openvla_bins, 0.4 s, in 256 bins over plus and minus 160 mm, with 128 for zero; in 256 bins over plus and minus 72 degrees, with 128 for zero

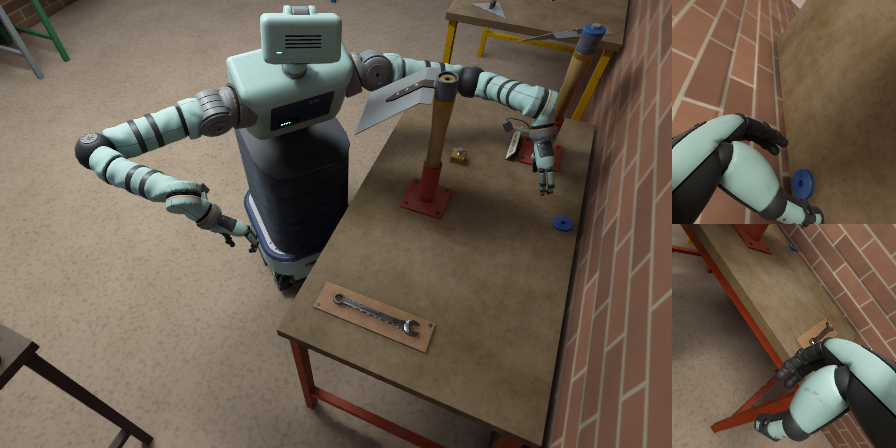R -238 53 1133, 3 62 78, 98 13 -14, 40, tips 12 13 104, 18 65 105, 3 65 105. L 544 -117 1190, 25 60 76, -3 -78 62, 69, tips 13 2 104, 18 -80 106, 4 -80 105. Base. Camera 1657, -3 -62 -78

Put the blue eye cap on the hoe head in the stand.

128 128 128 128 128 128 127 128 128 128 128 128 128 128 128 128 161 169 131 128 129 130 220 128 128 128 128 128 128 128 128 128 128 128 128
